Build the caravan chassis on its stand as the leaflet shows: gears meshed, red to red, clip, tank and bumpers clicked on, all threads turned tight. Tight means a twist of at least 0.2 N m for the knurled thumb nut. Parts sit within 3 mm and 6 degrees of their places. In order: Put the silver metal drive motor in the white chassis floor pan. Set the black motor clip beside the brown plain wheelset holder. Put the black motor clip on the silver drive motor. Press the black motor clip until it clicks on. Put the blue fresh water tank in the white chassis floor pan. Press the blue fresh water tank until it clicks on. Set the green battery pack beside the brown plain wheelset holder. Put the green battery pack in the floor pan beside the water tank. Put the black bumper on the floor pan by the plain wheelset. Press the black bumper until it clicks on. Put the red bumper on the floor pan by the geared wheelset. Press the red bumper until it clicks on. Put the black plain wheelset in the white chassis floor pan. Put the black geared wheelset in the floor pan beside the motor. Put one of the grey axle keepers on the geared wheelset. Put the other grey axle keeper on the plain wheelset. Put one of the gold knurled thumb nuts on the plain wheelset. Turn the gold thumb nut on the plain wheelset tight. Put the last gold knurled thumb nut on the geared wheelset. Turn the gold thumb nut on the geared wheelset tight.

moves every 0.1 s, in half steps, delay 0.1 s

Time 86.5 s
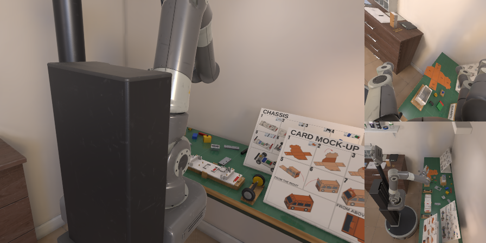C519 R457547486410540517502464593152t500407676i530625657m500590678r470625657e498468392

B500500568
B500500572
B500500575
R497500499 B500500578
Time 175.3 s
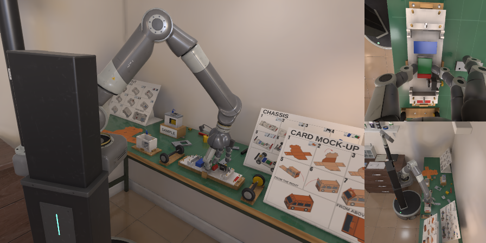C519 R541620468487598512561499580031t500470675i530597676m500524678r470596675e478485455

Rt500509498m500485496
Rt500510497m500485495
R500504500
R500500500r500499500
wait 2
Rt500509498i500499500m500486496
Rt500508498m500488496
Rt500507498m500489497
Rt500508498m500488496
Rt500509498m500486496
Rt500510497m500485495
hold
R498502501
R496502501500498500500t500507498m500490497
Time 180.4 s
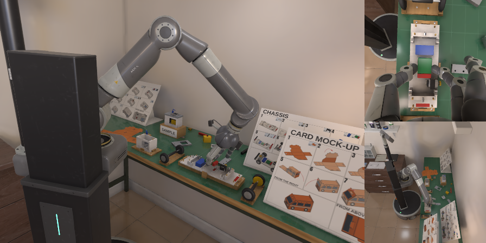C519 R542614468468592525560499580032t500470676i530602673m500525678r470602673e485490449

Rt500504499m500494498
Rt500505499i500501499m500493498r500501499
Ri500498501r500498501
Ri500497501r500497502
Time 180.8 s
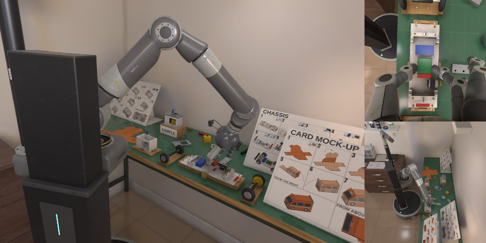C519 R542614468468592525560499580032t500470676i530603672m500525678r470604672e485490449

Rr500497502
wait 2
R499502498501500497500
R499504498503500492500
R497504499505500485500
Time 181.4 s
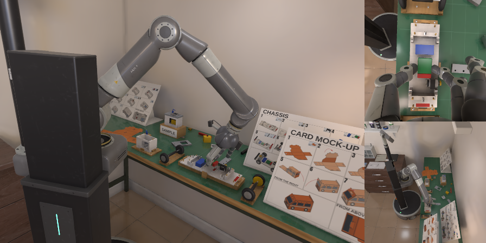C519 R542615468471592526560496580032t500470676i530603672m500525678r470603673e484489449

R495506498505500481500t500504499i500501500m500494498r500501499
R495506498505500481500t500505499i500500501m500492498r500499500
R497506499505500485500t500506499i500497502m500491498r500497501
R497504499503500490500t500507498i500494503m500489497r500495503
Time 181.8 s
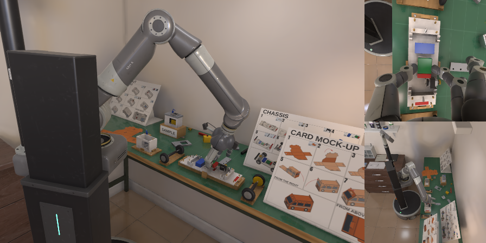C519 R541616467483594529558486580032t500470676i530603673m500525678r470601673e479485446

R497502499502500493500t500504499i500496502m500494499
R500504500t500503499i500500499m500495499r500501500
R500510500i500505497r500505497
R496510500i500507496m500495498r500508496
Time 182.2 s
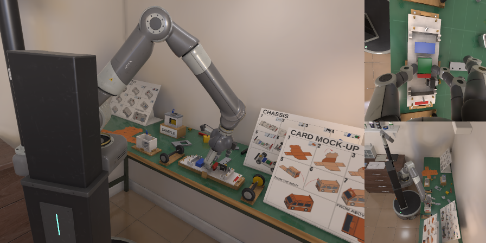C519 R541618467486594530558483580032t500470676i530601673m500525678r470600674e479485446

R493504498i500507496r500507496
R497504499497500508500i500506497r500506497
R503508501495500519500
R508510503494500524500
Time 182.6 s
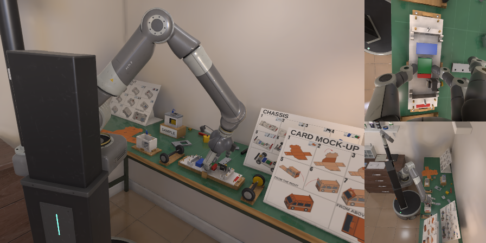C519 R540619467479594528559489580032t500470676i530609669m500525678r470609669e482487447

R508510503493500522500t500505499i500498501m500492498r500499500
R505510502495500515500t500506498i500494503m500490497r500497501
R504510500497500508500t500508498i500493504m500488497r500495503
Rt500509498i500492505m500486496r500492505
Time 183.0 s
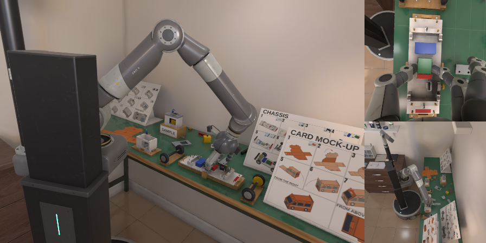C519 R542620467468592525560499580031t500470675i530604671m500525678r470606670e488493449

Rt500510497i500492504m500484495r500492505
Rr500494503
R500504500t500509498
Ri500498501m500485495r500498501
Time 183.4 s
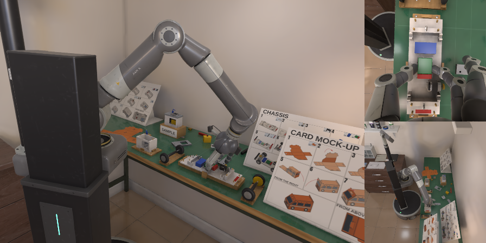C519 R542620467468592524560499580031t500471675i530596676m500525678r470597675e488493450

R500502500r500497501
R500500500
Rt500508498m500486496
R500500500i500499500r500499500
Rm500487496
hold
Rt500507498
Rt500506499m500490497
Rt500503499i500502500m500494498r500501500
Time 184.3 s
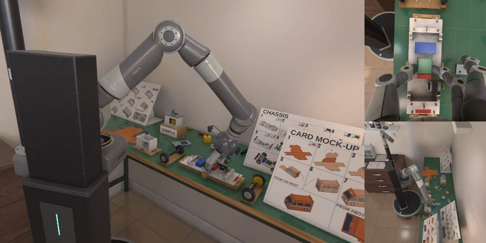C519 R542620467468592525560499580031t500471675i530594676m500525678r470594676e488493449

Rt500502500i500506498m500495499r500506497
Ri500508496r500508496
R498500501t500503499i500507496m500494498r500508496
R494500502i500505497r500506497
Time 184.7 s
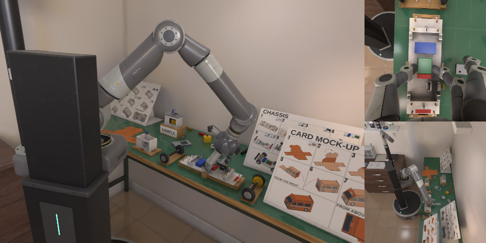C519 R542620467468592525560499580032t500470676i530601674m500525678r470600673e488493449

hold
Rt500504499m500493498
R498502501t500506499i500499501m500490498r500498501
R500504500t500508498i500496502m500487496r500495503
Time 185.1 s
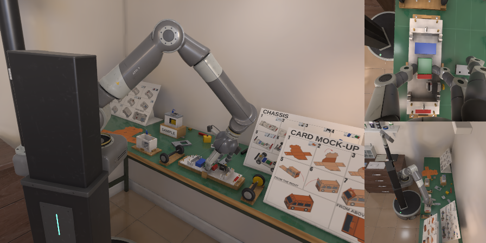C519 R541620468469592525560499580032t500470675i530604672m500525678r470604671e488492449

Rt500509498i500493503m500486496r500493503
R502506499i500494503m500485495r500494503
Ri500495502r500495502
Ri500497502m500486496
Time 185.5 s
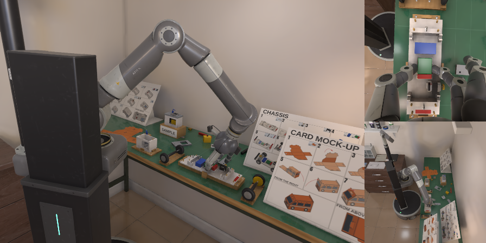C519 R541620468468592525560499580031t500470675i530598675m500525678r470598675e488493450

Rt500508498m500487496r500498501
Rt500507498m500488496
Ri500499500r500499501
Ri500499500
R502504499
R502496499
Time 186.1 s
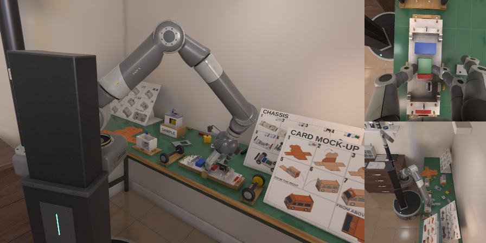C519 R541620468468592524560500580031t500470675i530595676m500525678r470595676e488493450

R502486499
R500480500
R500480500
R500490500t500505499m500491497
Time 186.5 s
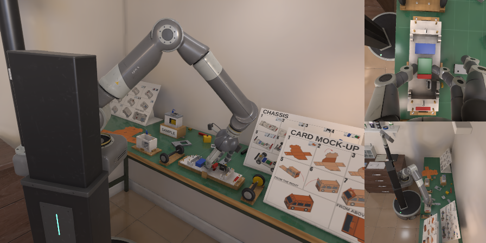C519 R541617468469592525560499580031t500470675i530595676m500525678r470595676e487491449

Rt500503500i500503499m500494499r500503499
Ri500506497r500506497
Ri500508496r500507496
Ri500507496m500495498r500507496
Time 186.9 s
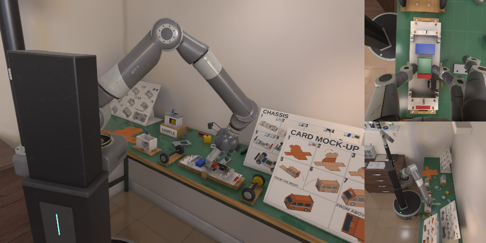C519 R542617468469592525560499580032t500469676i530600674m500525678r470600674e486491449

Rt500503499i500507496m500496498r500507496
Ri500506497r500506496
Ri500505497r500505497
Ri500504498m500495499r500504498
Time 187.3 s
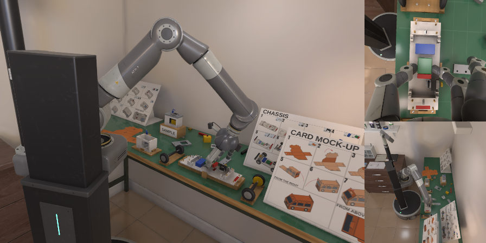C519 R542617468468592525560499580032t500470676i530607670m500525678r470607670e486491449

Rt500504499i500501500m500494499r500501500
Ri500498501m500493499r500497502
R499498498505500496500i500495503m500493498r500495503
R497498499507498491500m500494498
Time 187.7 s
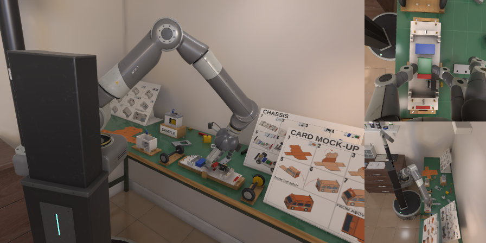C519 R542617468470592526560497580032t500470676i530606670m500525678r470607670e486491449

R495498498510498487500i500499501m500495498r500499501
R496498500511500485500t500503499i500502499m500496499r500502499
R497500499510500487500i500503498m500495499r500503498
R497500499507498491500t500504499
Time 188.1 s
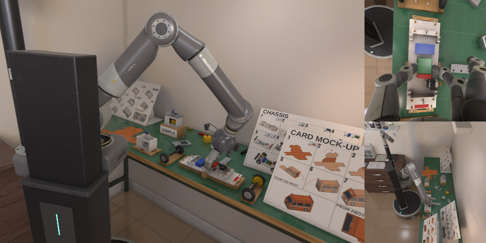C519 R541616467478592533558485580032t500470676i530607670m500525678r470607670e482487445

R500504500t500503499
R500508500i500501499r500501499
R496508500i500501499r500501499
R493506498499502503500i500502499r500502499
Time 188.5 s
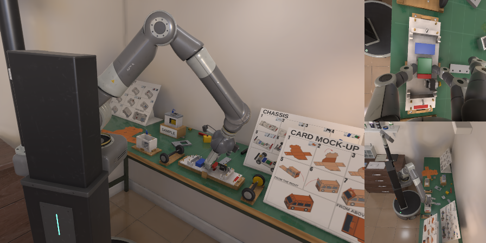C519 R541618467480592534557483580032t500470676i530608669m500525678r470608669e482487445

R497504499497502510500
R503508501494500517500
R508512503493498522500
R508510503493500522500
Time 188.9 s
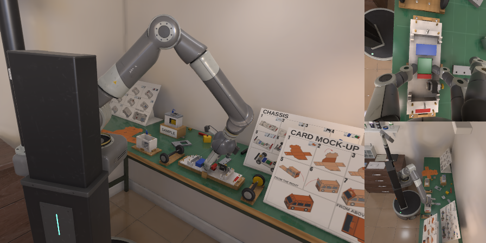C519 R541620467470590531559492581032t500469676i530610668m500525678r470610668e487492446

R505508502495500515500
R504506500498500507500
Ri500499500r500499500
Rt500504499i500498501m500494498r500498501
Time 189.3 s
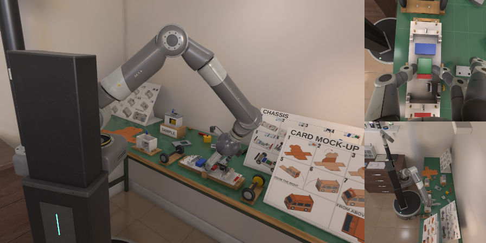C519 R542620468463588529559499580032t500470675i530610668m500525678r470610668e491496448

R500504500500500500500t500505499i500495503m500492498r500496503
Rt500506499i500493504m500490497r500493504
Rt500505499i500495503m500492498r500494503
Rt500502500i500501499m500498500r500500499
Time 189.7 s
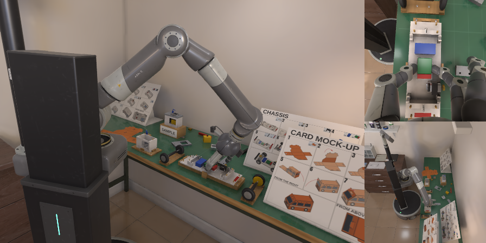C519 R542620468462588528560499580032t500470675i530603672m500525678r470603672e492496448

Rt500499500i500505497m500501500r500506497
Rt500498500m500503500
Rt500496500m500503500
Rt500495500m500503500
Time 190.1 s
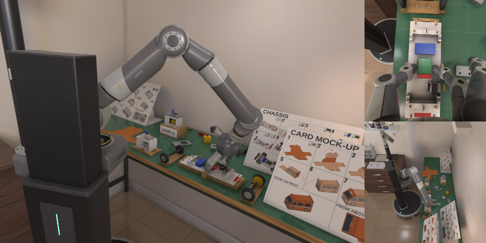C519 R542620468462588529559499580035t500469675i530608669m500528678r470609669e492496448

hold
R497502499t500495501m500502500
Rm500502500
Rt500496501
R500500500
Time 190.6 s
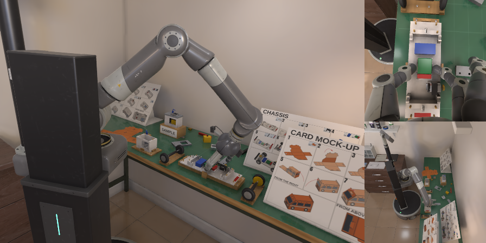C519 R542620468463588529559499580041t500466675i530608669m500530678r470609669e492496448

R500490500t500496501
R497478499t500497500
R497468499t500501500i500507495m500502500r500506495
R500464500t500503500i500511492r500511492
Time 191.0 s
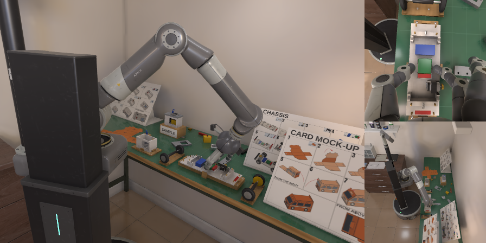C519 R541616468463588529559499580045t500462676i530609668m500531678r470610668e489494448

R500478500i500512492r500512491
Ri500509494r500509493
R500500500i500506495r500505495
Rr500504497
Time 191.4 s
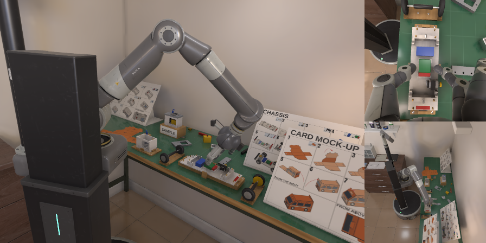C519 R541613468463588529559499580044t500465676i530622659m500532679r470622659e488493447

R500502500i500503497
R498512501i500505496
R498522501
R498522501i500503497
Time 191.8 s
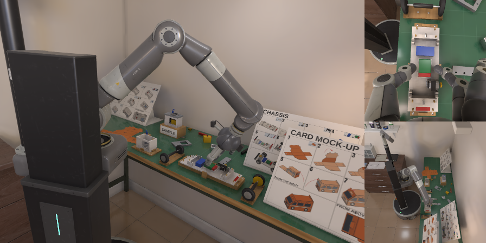C519 R541616468463588529559499580044t500465676i530624657m500532679r470625657e489494448

R499518498
R499516498
R500512500
R500506500
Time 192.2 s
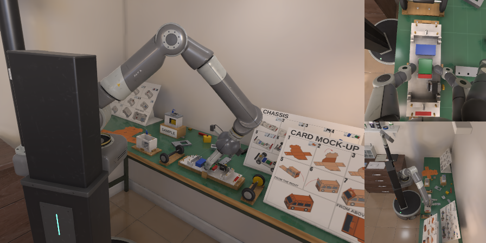C519 R541619468463588529559499580044t500465676i530625657m500532679r470625657e491495448

hold
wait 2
Rt500505500m500494500
hold
Rt500505500
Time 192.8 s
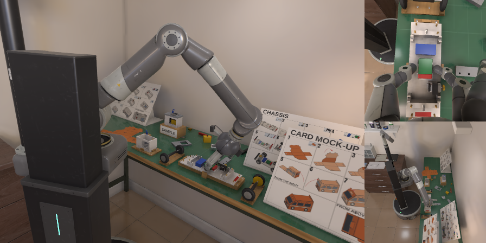C519 R541620467463588529559499580037t500468676i530625656m500528679r470625657e491495448

Rt500503499i500499501m500495498
Rt500508498i500494506m500487496r500496504
Rt500511497i500493506m500483494r500493506
Rt500511497i500493506m500484495r500493506
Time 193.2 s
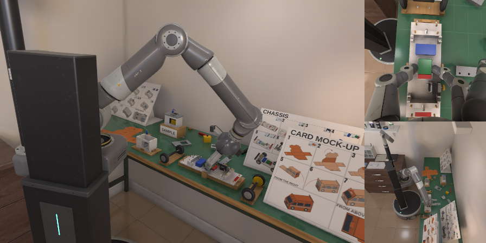C519 R541620467463588529559499580031t500471676i530621661m500525678r470621660e491495448

Ri500492506m500485495r500492506
Rt500509497i500492506m500487496r500492506
R502500499t500508498i500492506m500488497r500492506
R503500497i500492505m500489497r500492505
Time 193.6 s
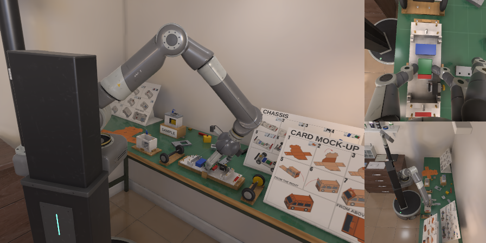C519 R541620467463588529559499580031t500471676i530612667m500525678r470612667e491495448

Rt500507498i500492505r500492505
R500502500i500494504m500490497
R498506501t500506498i500494504r500494503
R498506501i500496502m500491497r500495503
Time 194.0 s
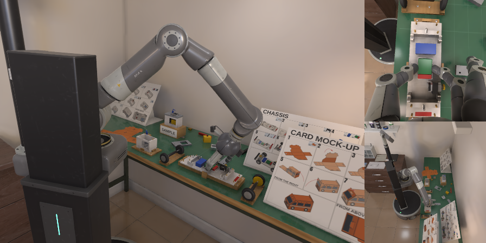C519 R541620467463588529559499580031t500471676i530604673m500526678r470604672e491496447

Ri500499500r500495502
Ri500500499m500490497r500496502
Rt500507498i500498501m500488496
Rt500508498i500496502m500486496r500496501
Ri500495502r500497501
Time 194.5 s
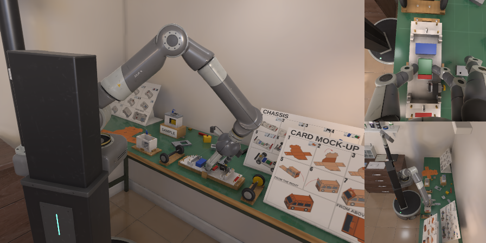C519 R541620467463588529559499580031t500471675i530600674m500526678r470598675e491496448

Rt500509498i500497501r500497501
Rt500504499i500501500m500493498r500501500
Rt500500499i500503499m500500501
Rt500498500m500502500
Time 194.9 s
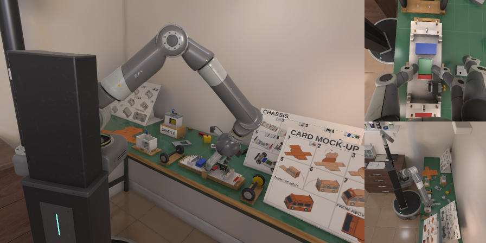C519 R541620467463588529559499580032t500471675i530599675m500526678r470596676e491496448

R500502500t500497500m500503500r500501500
Rt500496500m500503499
hold
Rt500496501
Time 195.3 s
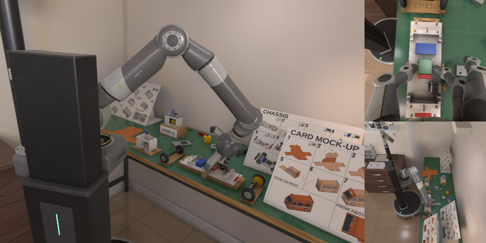C519 R541620467463588529559499580038t500468675i530599675m500530678r470597676e492496448

Rt500496501
R500496500t500496501
R500484500
R500470500t500499500i500507496m500501500r500507496
R500464500i500515491r500515491
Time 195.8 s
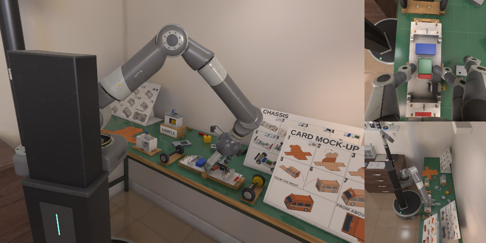C519 R542618467463588529559499580042t500465676i530599675m500530678r470597676e490494447

R498470501t500501500i500519487m500502500r500516490
Ri500514490r500516489
Ri500511491r500514490
R500500500i500507494r500510492
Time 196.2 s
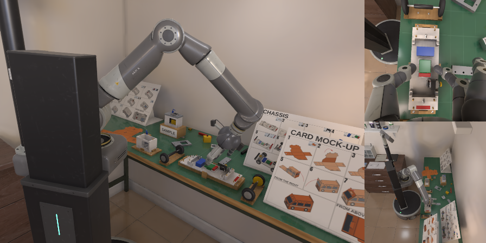C519 R541613467463588529559499580043t500466676i530618662m500532678r470616664e488493447

Ri500505496r500506495
R501490502499504498500t500491500m500509500
R503472507496510495500t500482500i500501499m500517500
R507466517491524488500t500475500m500524500r500501499
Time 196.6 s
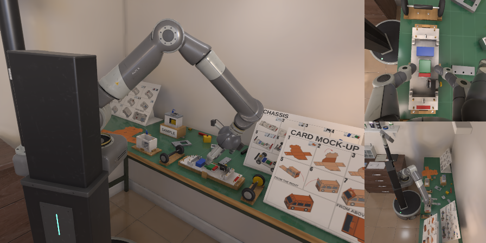C519 R542612468464589529561499579051t500463676i530625657m500536678r470624657e486490448

R512474532485544478500t500474500m500525500
R516486541483556472500
R517492543487562471500
R517496543492564469500
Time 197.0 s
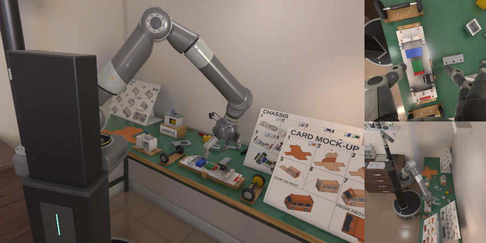C519 R545607475489596527584494553103t500436676i530624657m500563678r470625657e472481454

R517498545498564468500
R518498547504566471500
R520500546510566475500
R521500548516566481500
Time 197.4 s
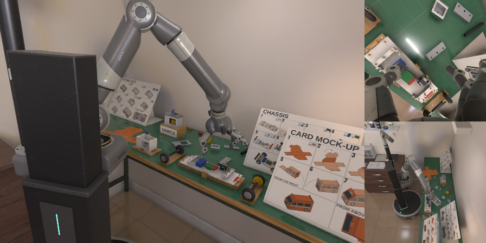C519 R550607485523594524597475506107t500434676i530625657m500564678r470625657e460476459

R524500551521568488500
R525500553525566492500
R525502553528564500500
R527502552530564505500
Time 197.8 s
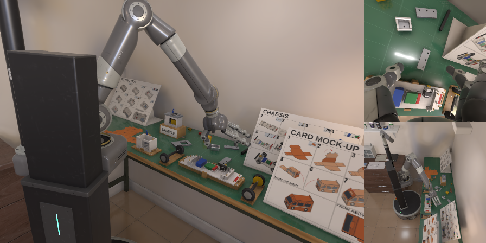C519 R556607496541588522584472454107t500434676i530625657m500564678r470625657e459477467

R527502554530562512500
R527500552528560517500
R528500549524560518500
R528502549520560518500
